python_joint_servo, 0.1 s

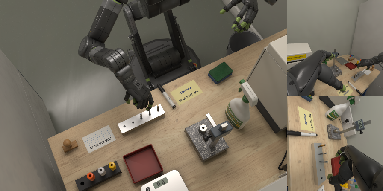R joints 33 47 1 107 -125 92 145, 491 -401 138, 24 -32 -92, 75 66 -3, 45, tips 15 6 121, 15 88 122, 6 43 74, -10 40 66, -21 39 59. L joints 63 29 -26 126 61 -75 66, 422 14 354, 8 -78 -62, -91 20 -38, 96, tips 15 12 123, 21 -106 124, 4 -106 125, -13 -107 122, -28 -104 102. Torso joints 324. Camera 955 -555 1284, -39 15 -91, 44 90 -4
right.servo_j([0.582, 0.825, 0.018, 1.864, -2.179, 1.608, 2.536])
right.gripper.move(0.045)
right.move_thumb(0.015, 0.006, 0.121)
right.move_index(0.015, 0.088, 0.122)
right.move_middle(0.006, 0.043, 0.074)
right.move_ring(-0.010, 0.040, 0.066)
right.move_little(-0.021, 0.039, 0.059)
left.servo_j([1.093, 0.500, -0.455, 2.190, 1.070, -1.310, 1.155])
left.gripper.move(0.096)
left.move_thumb(0.015, 0.012, 0.123)
left.move_index(0.021, -0.106, 0.124)
left.move_middle(0.004, -0.106, 0.125)
left.move_ring(-0.013, -0.107, 0.122)
left.move_little(-0.028, -0.104, 0.102)
torso.move(0.324)

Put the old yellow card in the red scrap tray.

right.servo_j([0.639, 0.771, -0.050, 1.868, -2.017, 1.641, 2.389])
right.move_index(0.015, 0.089, 0.122)
right.move_little(-0.022, 0.040, 0.059)
